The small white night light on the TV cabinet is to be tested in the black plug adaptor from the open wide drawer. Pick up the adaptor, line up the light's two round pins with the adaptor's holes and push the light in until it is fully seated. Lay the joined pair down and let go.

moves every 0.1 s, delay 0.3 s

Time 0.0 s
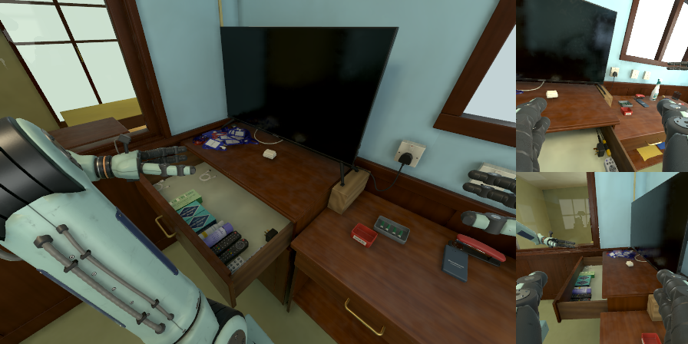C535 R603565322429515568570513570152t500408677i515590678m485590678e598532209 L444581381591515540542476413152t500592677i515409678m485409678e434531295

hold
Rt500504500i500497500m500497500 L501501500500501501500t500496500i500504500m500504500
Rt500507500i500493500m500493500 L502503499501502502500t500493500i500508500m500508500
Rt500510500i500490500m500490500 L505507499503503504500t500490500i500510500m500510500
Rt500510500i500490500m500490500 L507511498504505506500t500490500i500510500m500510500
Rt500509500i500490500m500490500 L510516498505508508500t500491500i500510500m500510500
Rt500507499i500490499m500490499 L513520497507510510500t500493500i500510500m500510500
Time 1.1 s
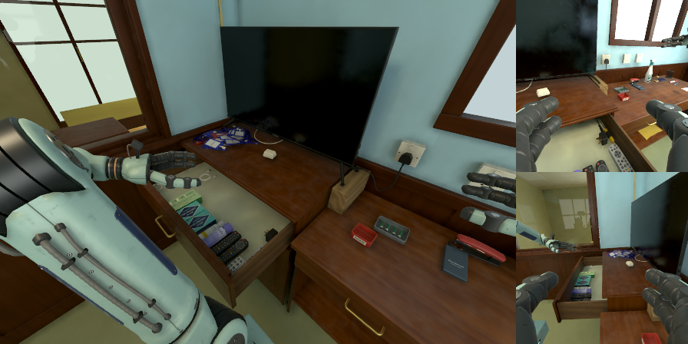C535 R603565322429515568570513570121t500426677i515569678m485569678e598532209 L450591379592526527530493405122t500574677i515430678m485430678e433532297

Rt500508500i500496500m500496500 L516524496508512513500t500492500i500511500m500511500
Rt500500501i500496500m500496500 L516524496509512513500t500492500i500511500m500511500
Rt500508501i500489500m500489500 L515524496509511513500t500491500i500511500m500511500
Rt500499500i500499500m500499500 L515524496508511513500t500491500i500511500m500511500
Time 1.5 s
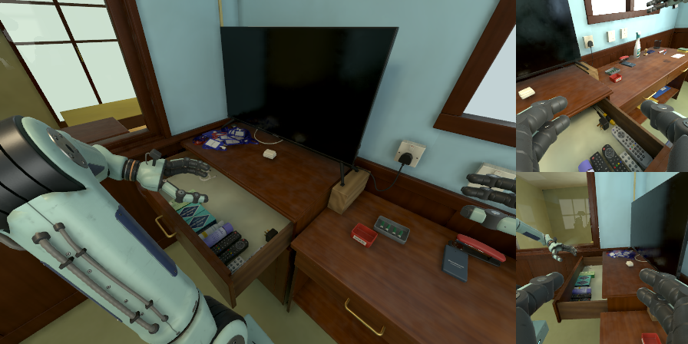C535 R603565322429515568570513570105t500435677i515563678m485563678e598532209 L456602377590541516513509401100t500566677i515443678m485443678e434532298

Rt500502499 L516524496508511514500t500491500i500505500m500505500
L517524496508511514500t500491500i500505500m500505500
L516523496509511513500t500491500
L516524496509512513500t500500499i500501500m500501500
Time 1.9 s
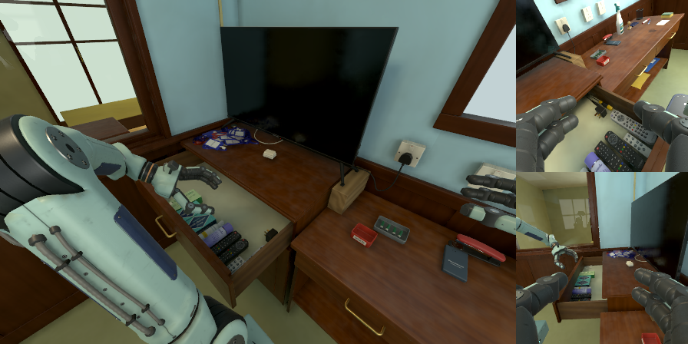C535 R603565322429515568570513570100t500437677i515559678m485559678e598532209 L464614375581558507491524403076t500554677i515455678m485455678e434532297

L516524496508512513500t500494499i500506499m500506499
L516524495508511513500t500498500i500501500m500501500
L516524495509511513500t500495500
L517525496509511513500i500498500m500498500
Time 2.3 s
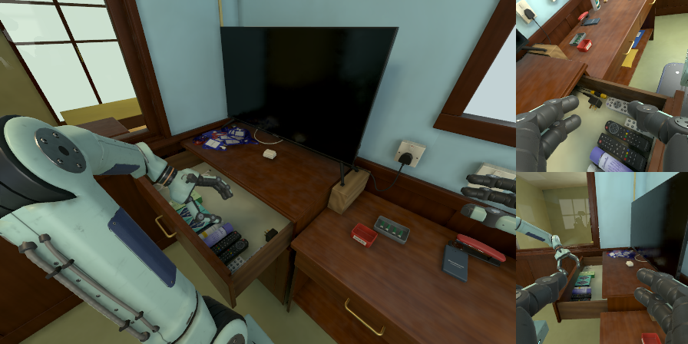C535 R603565322429515568570513570100t500438676i515560678m485560678e598532209 L471625373570571501469532410065t500547676i515460678m485460678e435531296

L518527498508510512500t500498500
L519531501507509510500
L520535504506508509500
L522539508505506508500
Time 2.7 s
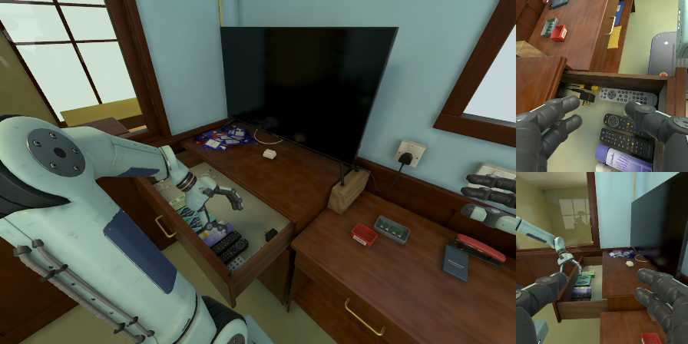C535 R603565322429515568570513570100t500438676i515560678m485560678e598532209 L478637372557582501450535421063t500544677i515458678m485458678e436531296

L523543511504505506500
L523545514504504505500
L524545515504503504500
L524542516503503504500
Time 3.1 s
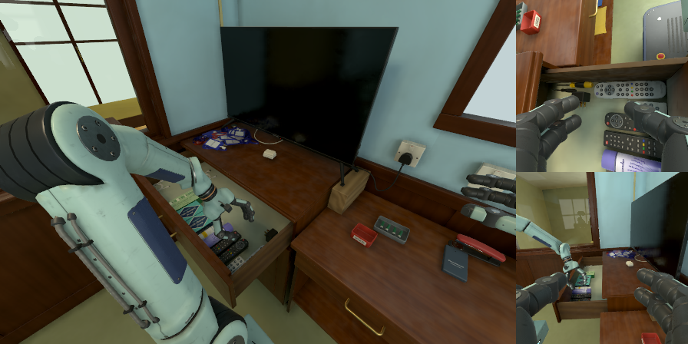C535 R603565322429515569570513570100t500438676i515560678m485560678e598532209 L486652375549587501440534428063t500544677i515458678m485458678e444530310

L524536517503502503500
L524530519502501502500
L522523518502500501500
L519516516
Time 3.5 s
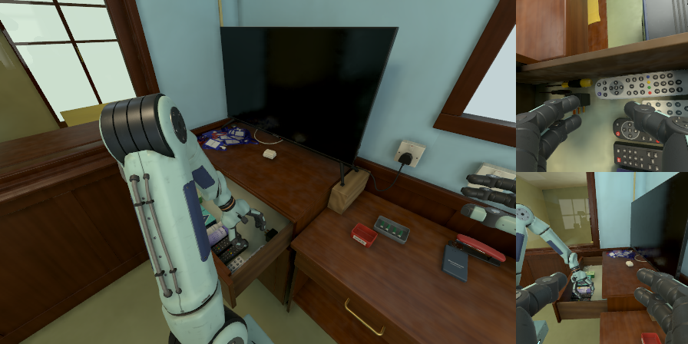C535 R603565322429515569570513570100t500438676i515560678m485560678e598532208 L497671383543590502434533433063t500544677i515458678m485458678e460534330

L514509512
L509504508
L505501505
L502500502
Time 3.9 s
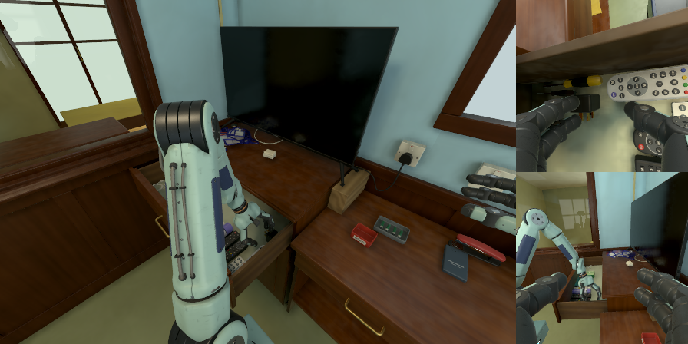C535 R603565322429515569570513570100t500438676i515560678m485560678e598532209 L504677388543590503433533433063t500544677i515458678m485458678e469539340

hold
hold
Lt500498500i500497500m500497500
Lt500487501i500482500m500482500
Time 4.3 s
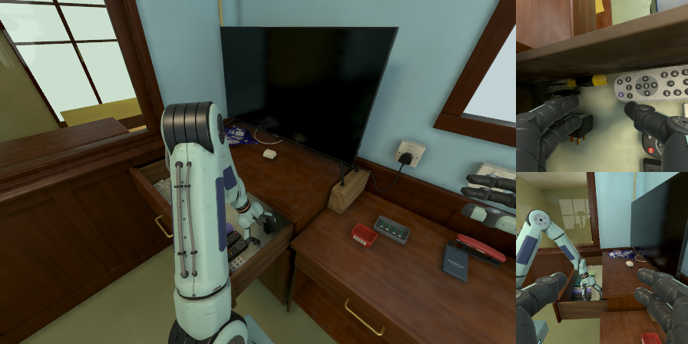C535 R603565322429515568570513570100t500438676i515560678m485560678e598532209 L505678389543590503434534433063t500544677i515458678m485458678e470539341

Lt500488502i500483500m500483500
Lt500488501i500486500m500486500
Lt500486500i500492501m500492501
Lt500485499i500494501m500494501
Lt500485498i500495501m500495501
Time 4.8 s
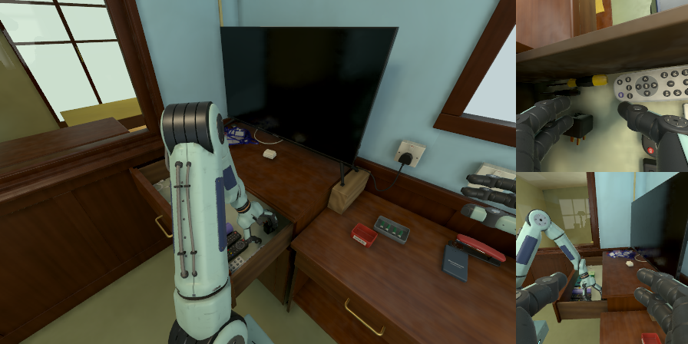C535 R603565322429515568570513570100t500438676i515560678m485560678e598532209 L505678389543590503434534433067t500530678i515441678m485441678e470539341

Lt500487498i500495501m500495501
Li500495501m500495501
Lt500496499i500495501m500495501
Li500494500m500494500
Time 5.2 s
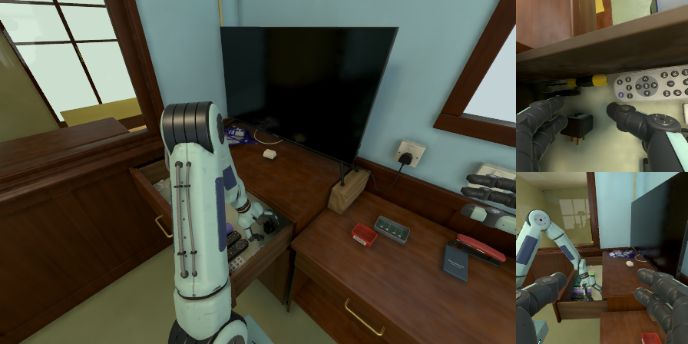C535 R603565322429515568570513570100t500438676i515560678m485560678e598532209 L505678389543590503434534433057t500514676i515435680m485435680e470539341

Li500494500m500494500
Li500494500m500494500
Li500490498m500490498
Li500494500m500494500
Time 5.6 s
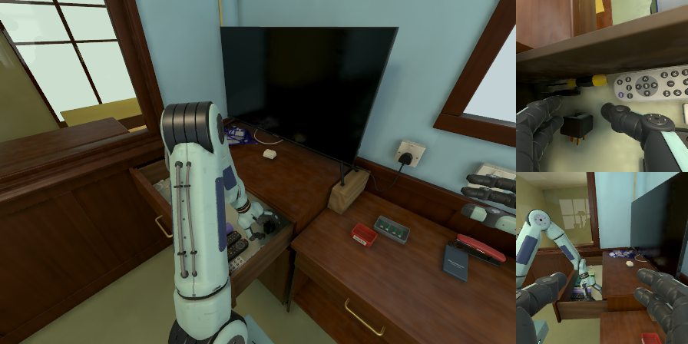C535 R603565322429515568570513570100t500438676i515560678m485560678e598532209 L505678389543590503434534433060t500510675i515428680m485428680e470539341

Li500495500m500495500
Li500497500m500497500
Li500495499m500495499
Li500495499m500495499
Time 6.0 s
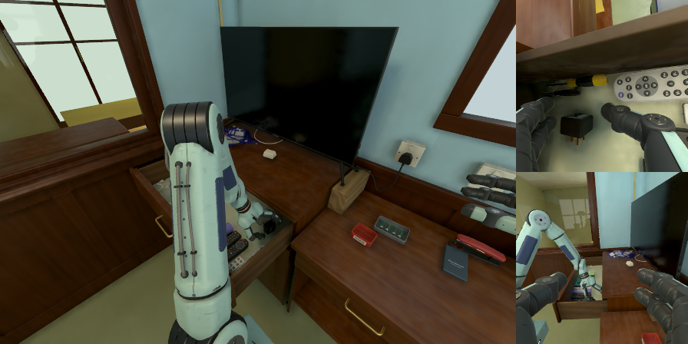C535 R603565322429515568570513570100t500438676i515560678m485560678e598532209 L505678389543590503434534433070t500510675i515418680m485418680e470539341

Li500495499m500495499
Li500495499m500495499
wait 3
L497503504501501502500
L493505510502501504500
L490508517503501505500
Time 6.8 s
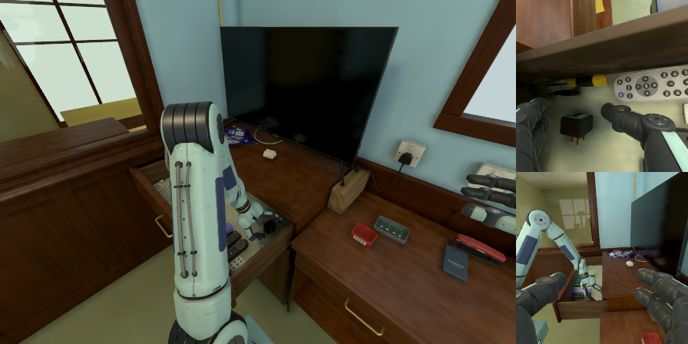C535 R603565322429515568570513570100t500438676i515560678m485560678e598532209 L505678389543590503434534433078t500510675i515410678m485410678e470539341

L490510520503500506500
L497511519502500505500
L505510515
L509511511501500501500
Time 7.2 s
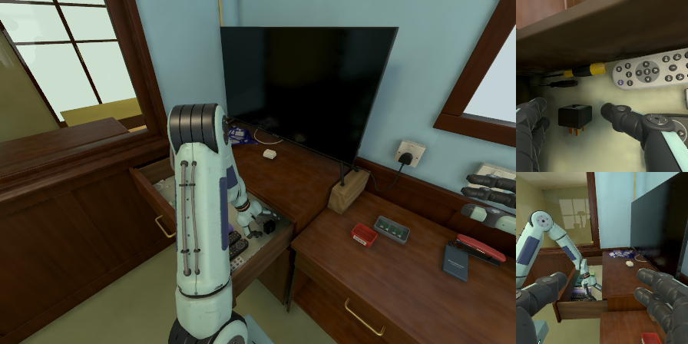C535 R603565322429515569570513570100t500438676i515560678m485560678e598532209 L502681396537593506431531435078t500510675i515410678m485410678e473541344

L509511508
L508512505
L506512503
L504510502
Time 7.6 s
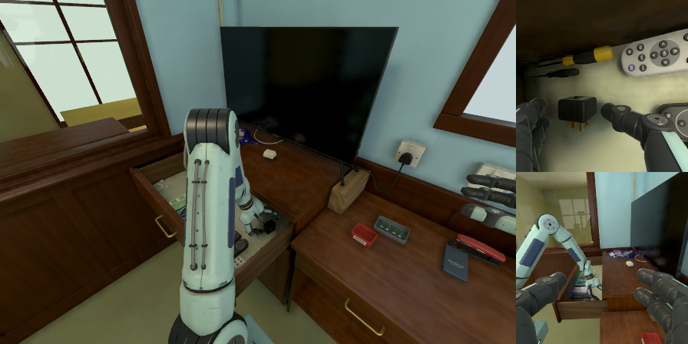C535 R603565322429515569570513570100t500438676i515560678m485560678e598532209 L505686401534594507430530435078t500510675i515410678m485410678e477545349

L503507501
L502504500
hold
hold
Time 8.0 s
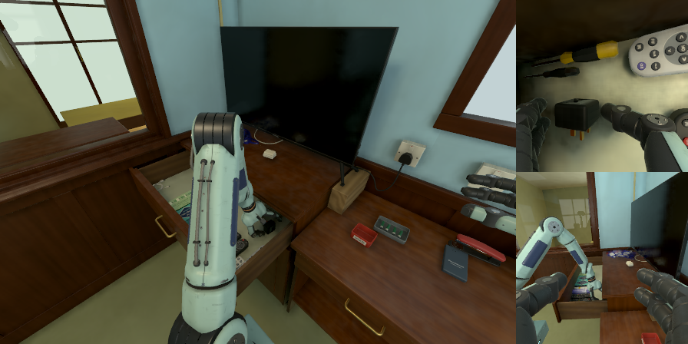C535 R603565322429515568570513570100t500438676i515560678m485560678e598532209 L507690402534594507430530435078t500510675i515410678m485410678e479548353

Li500502500m500502500
Lt500482489i500504501m500504501
Lt500479487i500504500m500504500
Lt500483489i500505501m500505501
Li500505501m500505501
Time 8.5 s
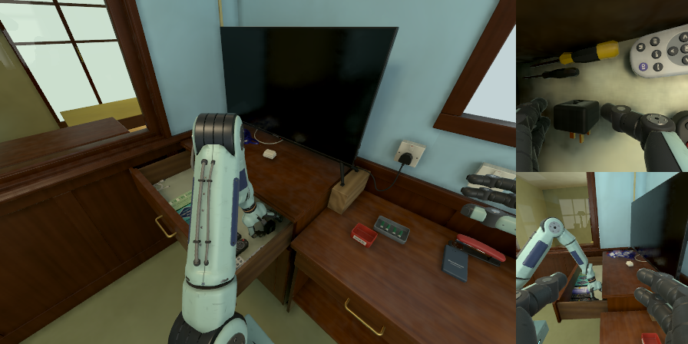C535 R603565322429515568570513570100t500438676i515560678m485560678e598532209 L506690402534594507430531435072t500506673i515412678m485412678e479548353

Li500506501m500506501
Li500505500
Li500505500m500505500
Li500505500m500505500
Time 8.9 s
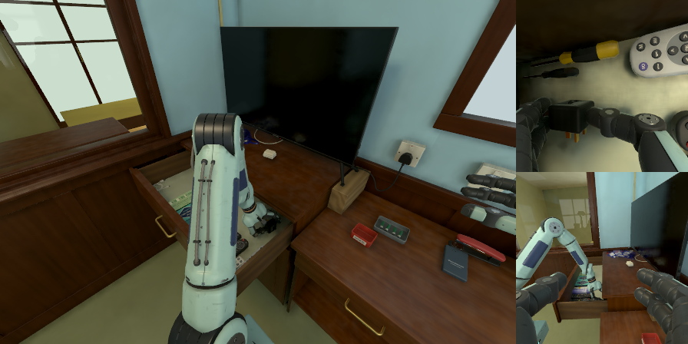C535 R603565322429515568570513570100t500438676i515560678m485560678e598532209 L506690402534594507430531435050t500490663i515418679m485417679e479548353

Li500506500m500506500
Li500508501m500508501
L500500500i500510501m500510501
Li500513502m500513502
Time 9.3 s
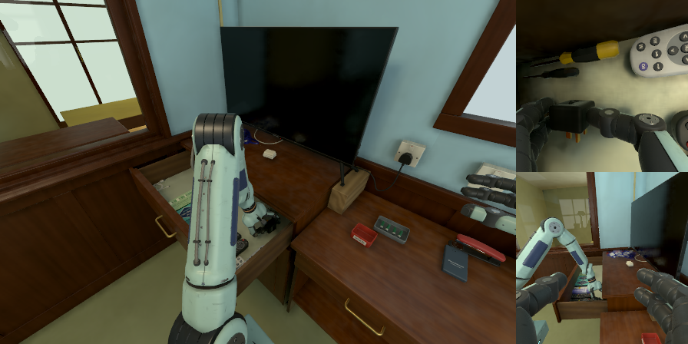C535 R603565322429515568570513570100t500438676i515560678m485560678e598532209 L506690402534594507430531435046t500490663i515422679m485421679e478548353

L499497499
L497493498
L493486496i500509500m500508500
L489479493m500508500
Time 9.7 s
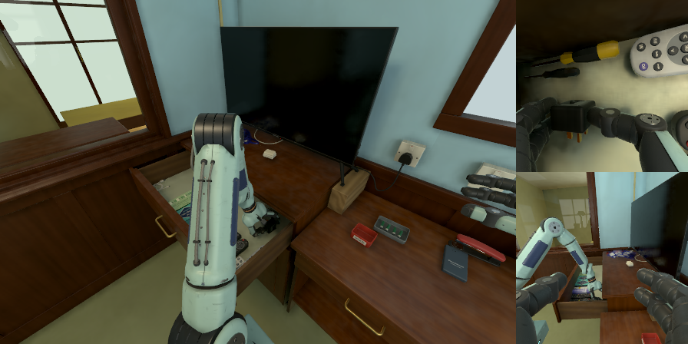C535 R603565322429515568570513570100t500438676i515560678m485560678e598532209 L506689402534594507430531435044t500493665i515427679m485428679e478548352

L483472487m500507500
L476468482499499499500
L472464479499498499500
L471461478498497499500t500494496
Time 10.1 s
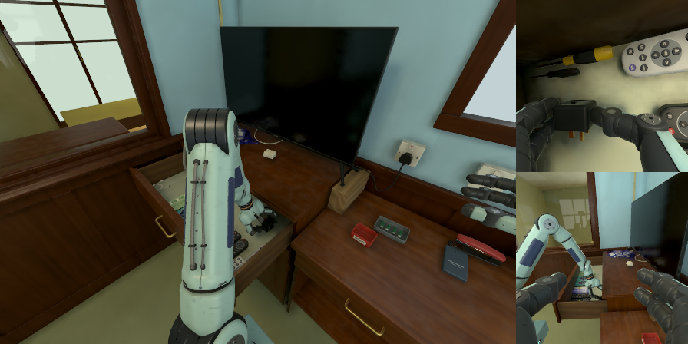C535 R603565322429515568570513570100t500438676i515560678m485560678e598532209 L500680398535594508430531435043t500494666i515428678m485429678e474542345

R499500501 L473459479497495498500
R498501502 L475459481496494498500
R495504506500501501500 L476459481495494498500
R492506510499502501500 L476459482495494498500
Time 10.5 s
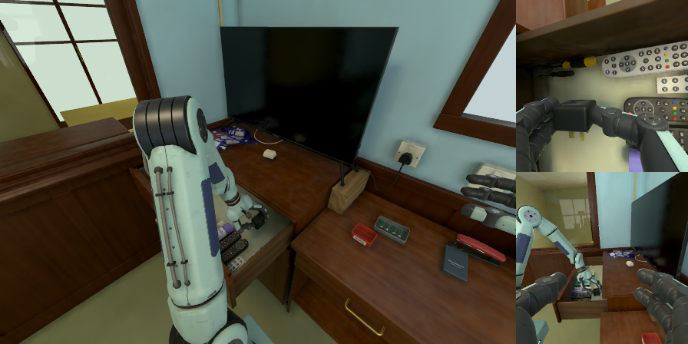C535 R603565322429515568570513570100t500438676i515560678m485560678e598532209 L489663389537593508435531431043t500494666i515428678m485429678e459533328

R486509515499503502500 L480461486495493497500e467499461
R482512520499504503500 L486464492494491497500
R479516525498504503500 L497470500493488496500
R477517528498505503500 L508477509492486495500
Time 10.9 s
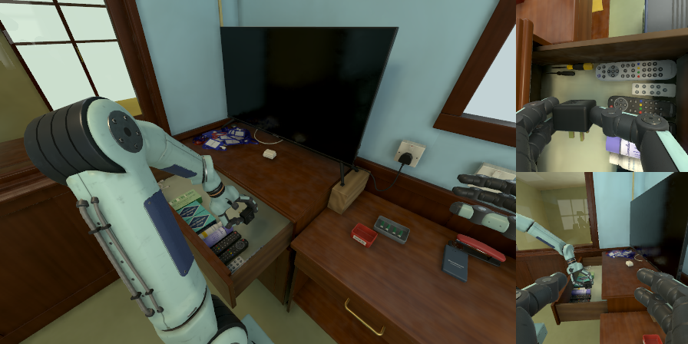C535 R599568328430514570572515568100t500438676i515560678m485560678e597531210 L480647382540592506444529423043t500494666i515428678m485429678e442531309

R474518530498505503500 L515484516491485494500
R475519530497506503500 L519487520491485494500
R475518530497506503500 L520488521491484493500
R474518530498505504500 L520488520492483493500
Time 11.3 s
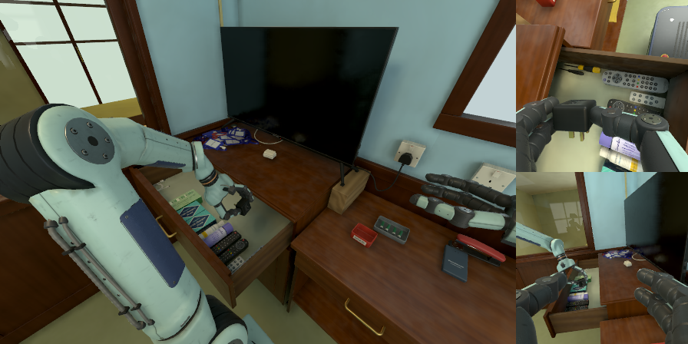C535 R590574338433513573574520564100t500438676i515560678m485560678e596531215 L482638385544589505461524411043t500494666i515428678m485429678e441531306

R474519530498505504500 L520488520492483493500
R475519530498506503500 L521488521492484493500
R475518529498506503500 L521488520492484493500
R475517530498506503500 L520488520492483493500
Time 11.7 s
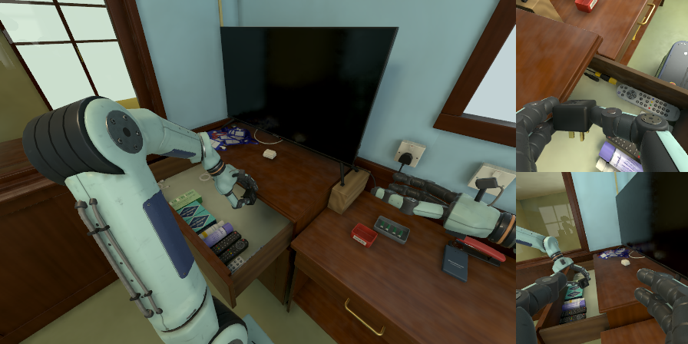C535 R579582351438512577577527558100t500438676i515560678m485560678e595532223 L491633394551586505485514402043t500494666i515428678m485429678e446531313

R474518530498505504500 L520488520492483493500
R474518530498505504500e489505528 L520488520492483493500
R475518530498506503500 L520488520491484494500
R474518530498506503500 L520488520492484494500
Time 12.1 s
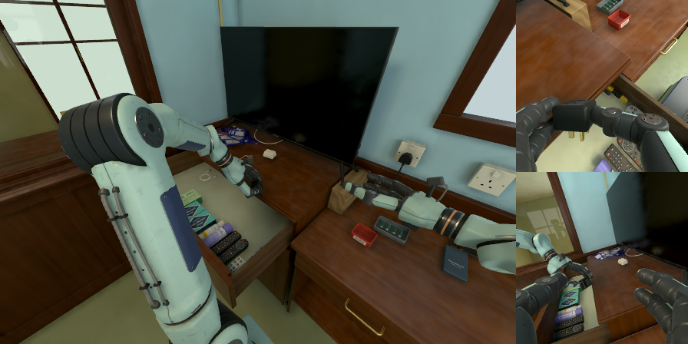C535 R568590364443512581580532551100t500438676i515560678m485560678e593534234 L500628402558581508510502401043t500494666i515428678m485429678e451531319

R475518530498506504500 L521488520492483493500
R475518530498505504500 L521488520492483493500
R475517530498505503500 L521488520492483493500
R476517531498506503500 L521488519492484493500
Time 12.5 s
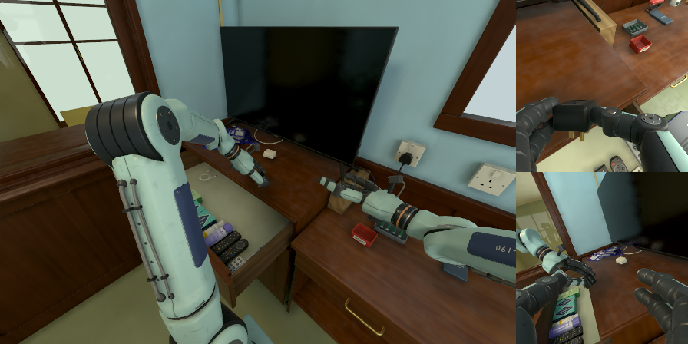C535 R556599378449512585581539543100t500438676i515560678m485560678e588537246 L510622412563576513536485408043t500494666i515428678m485429678e456532323

R477515532498507504500 L521488519492484494500
R479513534498507505500 L520488520492483494500
R481510536498508505500 L521488520492483493500
R484508538497509505500 L521488519492483493500
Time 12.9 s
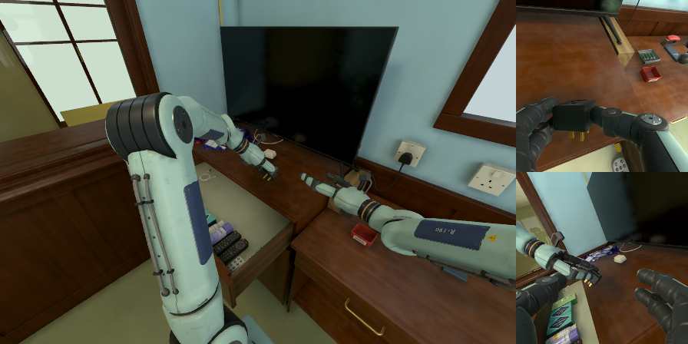C535 R546606392455512589582545536100t500438676i515560678m485560678e581542259 L519617421566573519555470422043t500494666i515428678m485429678e460532327

R486507539497509505500 L520487520492483494500
R488505538497509506500 L521487520492483494500
R490504534497508506500 L520489518493485494500
R491503528498507504500 L518490516494486494500
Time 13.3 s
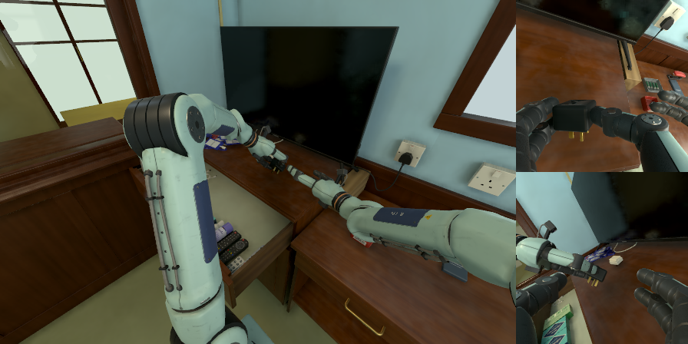C535 R541609406463513592582551526100t500438676i515560678m485560678e572548270 L527612429567570525567457440043t500494666i515428678m485429678e465533329

R494502521499505503500 L513492512495489496500
R496501514499504502500 L509494508497493497500
R499499508 L505497505499496498500
hold
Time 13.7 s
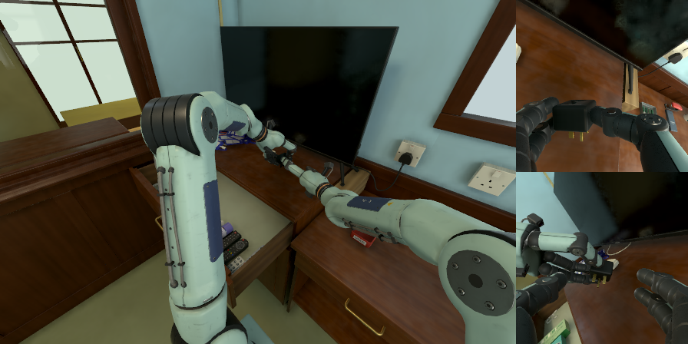C535 R537611418470514594580558517100t500438676i515560678m485560678e564553278 L534608436567567532574446459043t500494666i515428678m485429678e469534331

L500499500
hold
hold
hold
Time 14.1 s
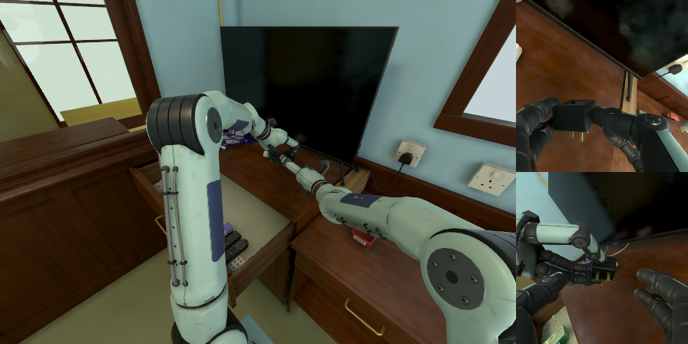C535 R536611420472515595580559514100t500438676i515560678m485560678e563554279 L535607437567566533574444462043t500494666i515428678m485429678e470534332

R499501506500500501500t500502500i500498500m500498500
R497502515499501502500t500506500i500494500m500494500
R495504526498501502500t500509500i500491500m500491500
R493505532498501502500t500511500i500489500m500489500
R494505531498501502500i500489500m500489500
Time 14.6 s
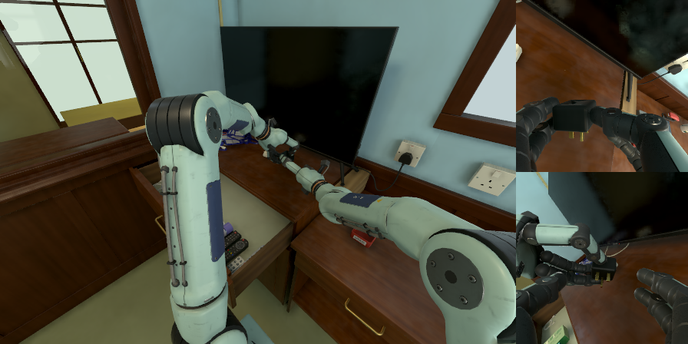C535 R536611422472514595579559514099t500438676i515559678m485559678e562556281 L535607437567566533574444462043t500494666i515428678m485429678e470534332

R495504525499501502500t500506500i500488500m500488500
R497502516t500507500i500488500m500488500
R498502508t500509500i500488500m500488500
R499500503t500510500i500488500m500488500
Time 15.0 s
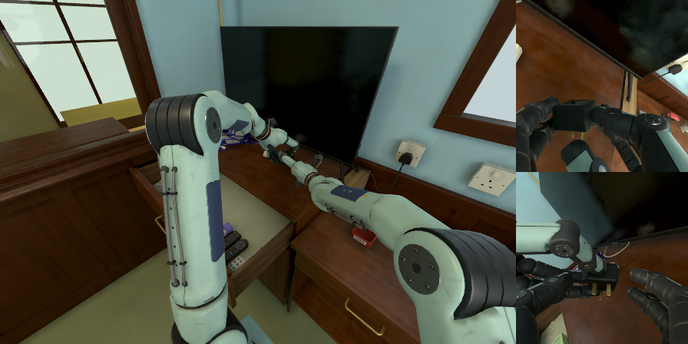C535 R533613435473517595578562511075t500450676i515547678m485547678e562566289 L535607437567566533574444462043t500494666i515428678m485429678e470534331

Rt500511500i500495500m500495500
Rt500511500i500495500m500495500
Rt500501499i500498499m500498499
R500500500t500507498i500491498m500491498
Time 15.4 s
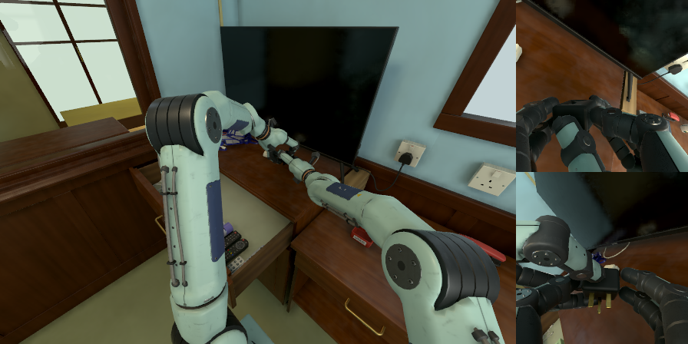C535 R532614438473516595577563511051t500460677i515533678m485533678e561569290 L535607437567566533574444462043t500494666i515428678m485429678e470534332

Rt500516494i500484495m500484495
Rt500521493i500482495m500482495
Rt500524493i500481495m500481495
Rt500523493
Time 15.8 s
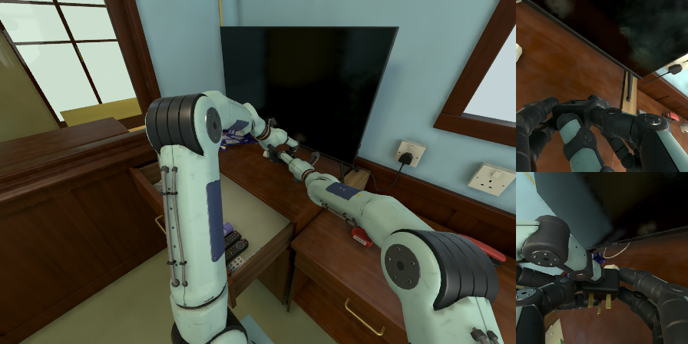C535 R532614438473516595577563511043t500465676i515530678m485530678e561569290 L535607437567566533574444462043t500494666i515428678m485429678e470534332

hold
Lt500497498i500504500m500503500
L500499500t500499500i500500501m500500501
Lt500501500i500499500m500499500
Rt500521494i500482495m500482495
Lt500501500i500499500m500499500
Lt500502500
Lt500507501i500495500m500495500
L500500499t500522507i500493500m500492500
Lt500529509i500490500m500490500
Lt500534508i500490500m500490500
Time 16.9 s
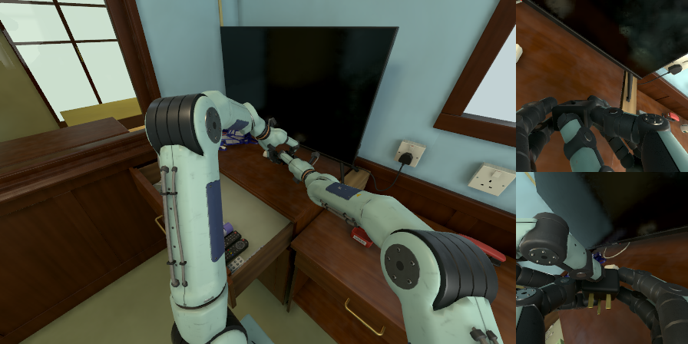C535 R532614438473516595577563511043t500465676i515530678m485530678e561569290 L535607437567566533574444462051t500498666i515424678m485425678e470534331

L500500500t500532504i500492500m500492500
Lt500529502i500495500m500495500
Lt500526500
Lt500524500
